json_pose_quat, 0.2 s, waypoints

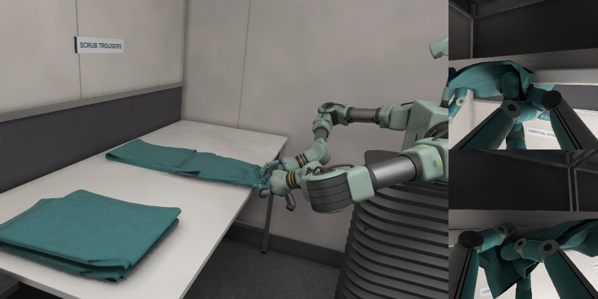R 578 -46 797, 80 31 -51, -4 88 47, 23, tips 0 -23 149, -16 -12 126, -14 9 144. L 579 78 808, 81 -29 -50, 6 90 -43, 31, tips 0 -8 140, -29 18 119, 28 0 127. Base. Camera 361 1161 1299, 29 -91 -31, -94 -33 8
{"right": {"position": [0.578, -0.046, 0.797], "rotation": [0.439, 0.090, 0.865, 0.225], "gripper": 0.023, "thumb": [0.000, -0.023, 0.149], "index": [-0.016, -0.012, 0.126], "middle": [-0.014, 0.009, 0.144]}, "left": {"position": [0.579, 0.078, 0.808], "rotation": [0.453, -0.076, 0.863, -0.211], "gripper": 0.031, "thumb": [0.000, -0.008, 0.140], "index": [-0.029, 0.018, 0.119], "middle": [0.028, 0.000, 0.127]}, "base": [0.000, 0.000, 0.000]}

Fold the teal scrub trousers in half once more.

{"right": {"position": [0.578, -0.044, 0.808], "rotation": [0.452, 0.076, 0.863, 0.211], "gripper": 0.028, "thumb": [0.000, 0.018, 0.123], "index": [-0.017, -0.010, 0.125], "middle": [0.023, -0.013, 0.113]}, "left": {"position": [0.578, 0.079, 0.808], "rotation": [0.454, -0.076, 0.862, -0.211], "gripper": 0.045, "thumb": [0.000, -0.027, 0.124], "index": [-0.027, 0.015, 0.124], "middle": [0.030, 0.017, 0.118]}}
